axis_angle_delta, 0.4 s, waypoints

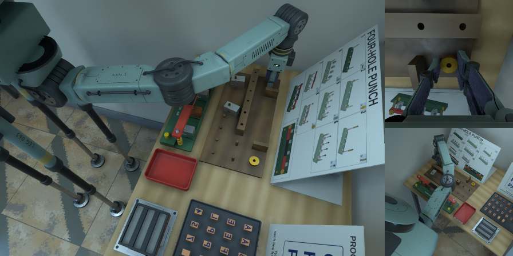R 857 248 28, 0 1 -100, 13 99 1, 27. Base. Camera 729 -376 687, -15 50 -85, 98 18 -7

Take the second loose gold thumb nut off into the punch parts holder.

position: 0.0 0.0 0.0; rotation: -0.75 -0.66 0.00 0.3; gripper: 4.2
base: 0.0 0.0 0.0
